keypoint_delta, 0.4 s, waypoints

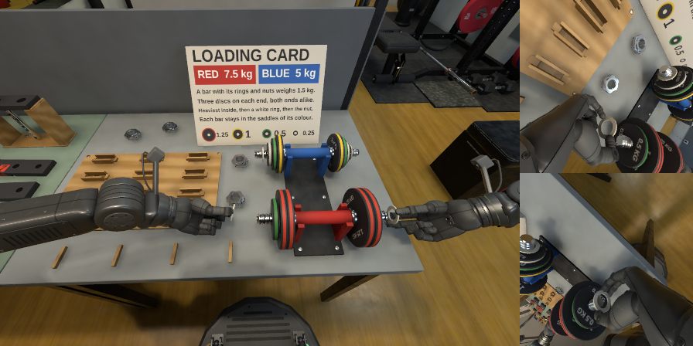R 309 437 219, -100 0 -3, 0 99 15, 34, tips 16 21 125, 24 70 125, 6 69 126, -10 42 57, -22 41 52. L -57 440 225, 98 18 -5, 14 -91 -39, 21, tips 17 -21 107, 17 -70 108, 7 -44 65, -10 -42 57, -21 -41 52. Base. Head -2 47. Camera 1322, 0 79 62, 100 0 0

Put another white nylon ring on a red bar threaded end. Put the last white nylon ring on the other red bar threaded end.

R500500500500514502500485498t500508499i500496499m500497498r500500500l501499501 L540517476498472530509448507t500497499i501505498m500500500r500501501l500500500 B500500500
